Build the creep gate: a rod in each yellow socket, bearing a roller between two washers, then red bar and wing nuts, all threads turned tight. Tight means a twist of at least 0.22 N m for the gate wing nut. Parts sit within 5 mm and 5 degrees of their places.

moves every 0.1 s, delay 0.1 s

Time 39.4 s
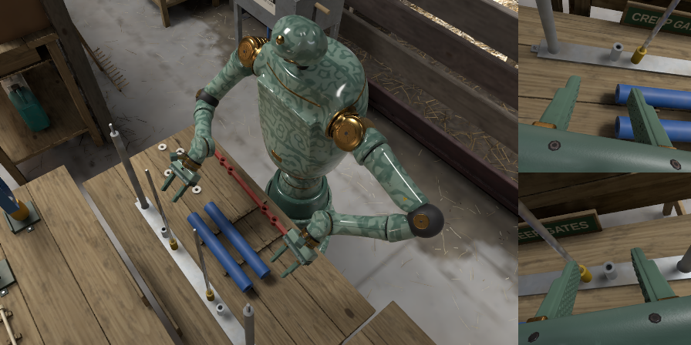C554 R416806451437558448437501578056e450785551 L515804378433562458447500585051e611734383

R484528553501533499500
R484528553501533499500
R485528554501533499500
R486527554501533499500
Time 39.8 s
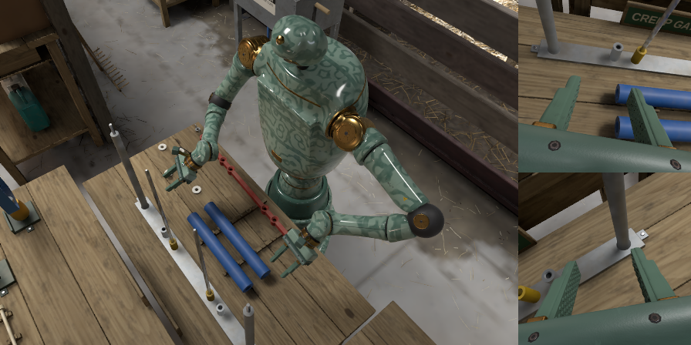C554 R410818472422560481477501597056e462792555 L515804378433562458447500585051e611734383

R488528554501533499500
R489528553501532499500
R490529552501531499500
R491530547501529499500
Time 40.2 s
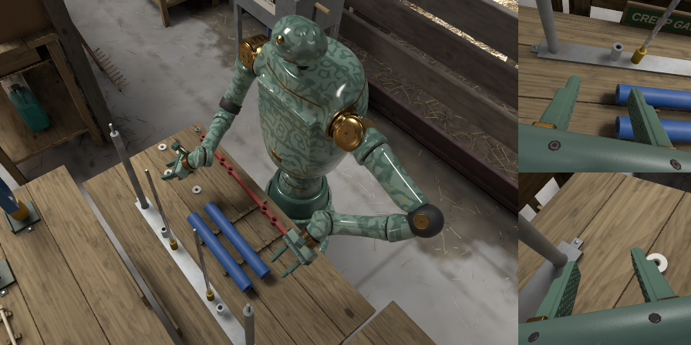C554 R404829494423561517522501598056e472796553 L515804378433562458447500585051e611734383

R494533535500522499500
R497533522500514500500
R499528511500507500500
R500518503
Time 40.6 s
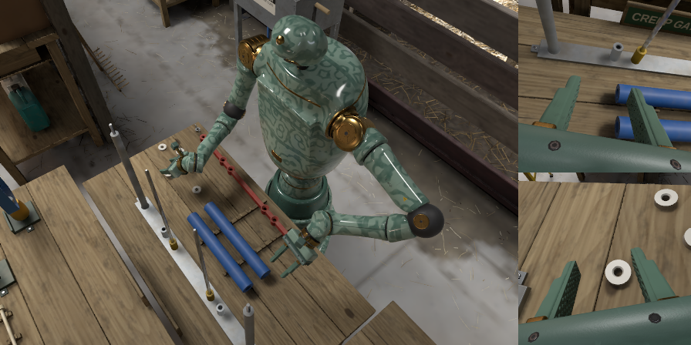C554 R401842510432562540551500586056e476798549 L515804378433562458447500585051e611734383

R500509500
hold
R500500500
hold
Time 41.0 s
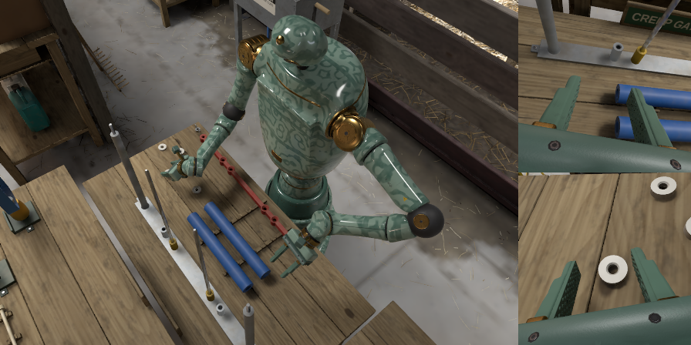C554 R401847510433562542553500585056e475798548 L515804378433562458447500585051e611734383

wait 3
R500500500
hold
hold
R500501500
R499506503
R497512505
R496518507
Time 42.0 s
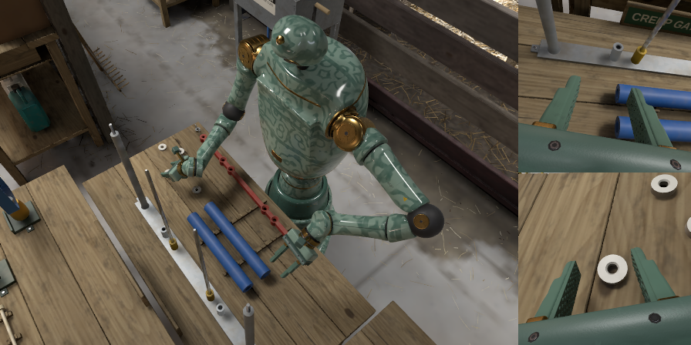C554 R401849511433562542553500585056e475798548 L515804378433562458447500585051e611734383

R496520507
R498516504
R499509501
R501504500
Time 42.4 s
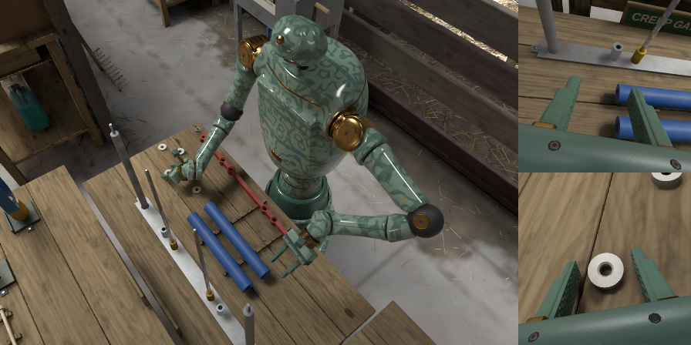C554 R399856513433562542553500585056e473797547 L515804378433562458447500585051e611734383

hold
hold
hold
R500500500500501500460
R500500500500501500460
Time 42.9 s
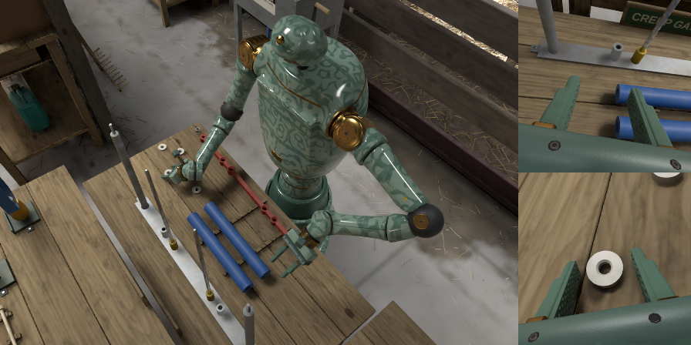C554 R399857513433562542553500585056e473797547 L515804378433562458447500585051e611734383

R500500500500500499460
R500500500500500499490
R500500501500500500490
R500500500500500500490
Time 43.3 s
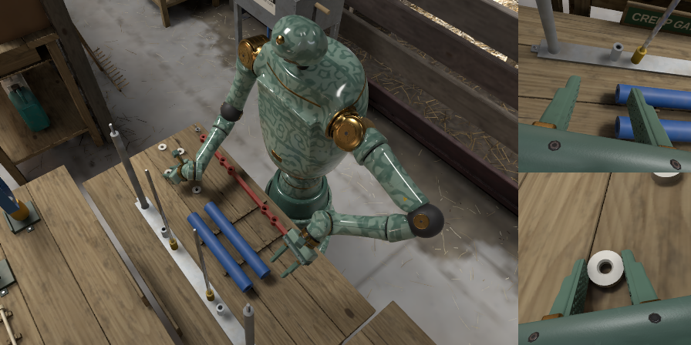C554 R399857513434562542554500584037e473797547 L515804378433562458447500585051e611734383

hold
hold
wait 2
R500494501
R500487500500499500500
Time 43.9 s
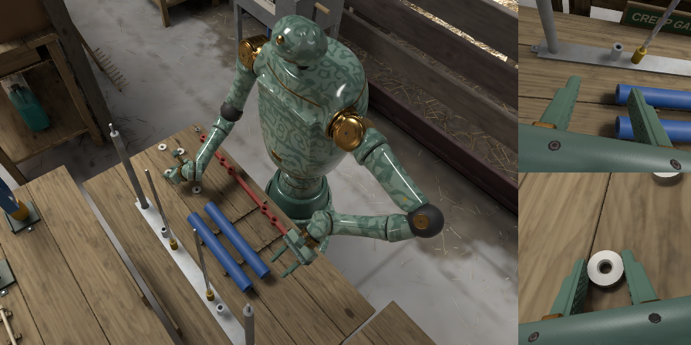C554 R399857513434562542554500584037e473797547 L515804378433562458447500585051e611734383

R500472497500498500500
R502459492500495500500
R504448482500489501500
R506444473500483501500
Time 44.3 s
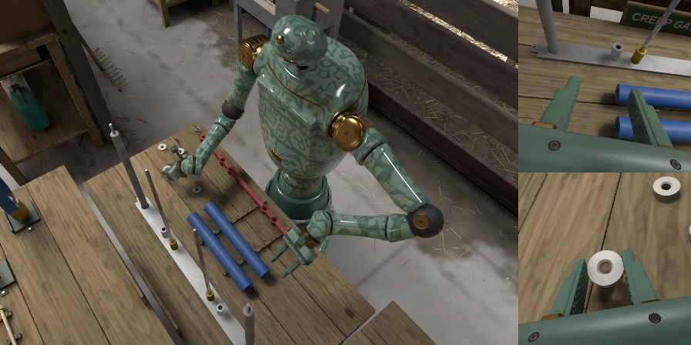C554 R400847511433563539550500586037e475797550 L515804378433562458447500585051e611734383

R508442465500479501500
R510442461500477500500
R510443459500476500500
R510443459500476501500e483494496
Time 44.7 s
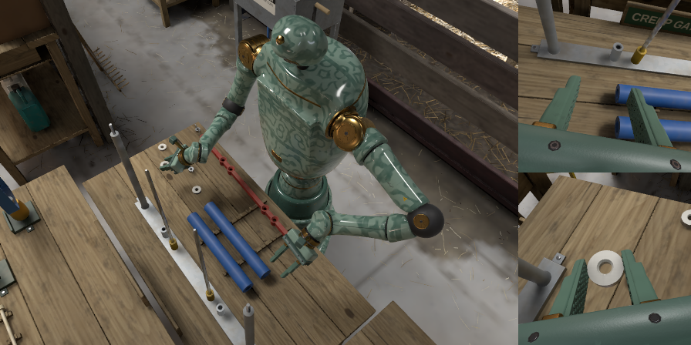C554 R403823498424562519525500597037e474797554 L515804378433562458447500585051e611734383

R511443459500476501500
R512443459500475500500
R512443459500475500500
R512443460500476500500
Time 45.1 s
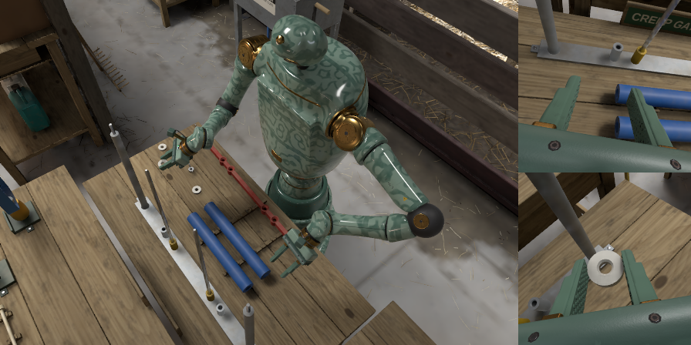C554 R408800481422562492490500600037e467795550 L515804378433562458447500585051e611734383

R512443460499476500500
R513443460499476500500
R514444460499476500500
R514444460499476500500
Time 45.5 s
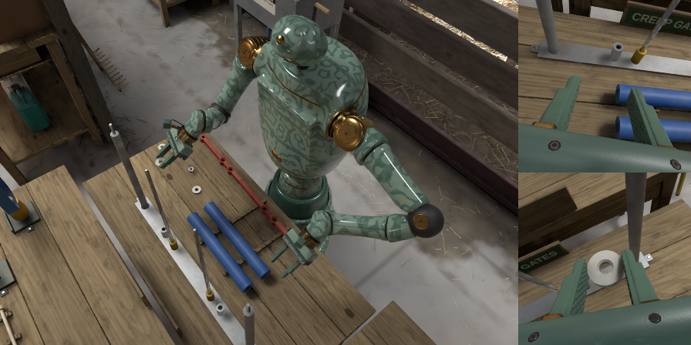C554 R413776464429562466457500590037e460791536 L515804378433562458447500585051e611734383

R515443460500475501500
R515444462500476501500
R515443462499476500500
R514445463499478500500
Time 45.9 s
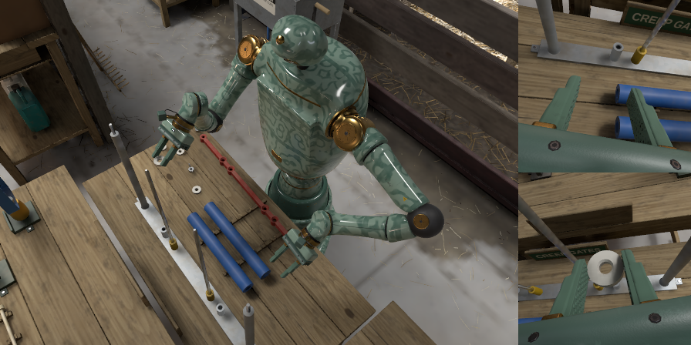C554 R419753448445562444428499570037e454781516 L515804378433562458447500585051e611734383

R509448468500482500500e488460462
R504455474500488500500e491463470
R501468483499493500500e493472481
R499480491
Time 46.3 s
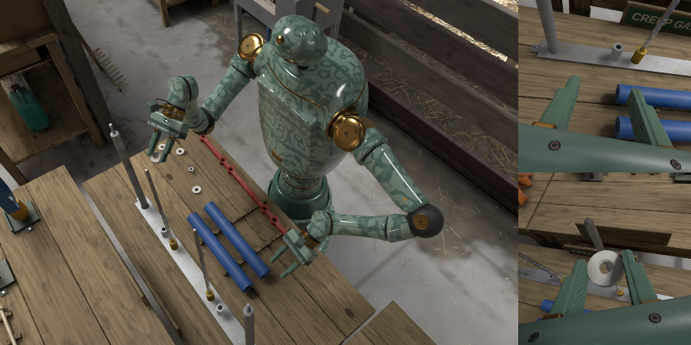C554 R423732434461562432413500549037e449764500 L515805378433562458447500585051e611734383

R499491497
hold
hold
R500500501
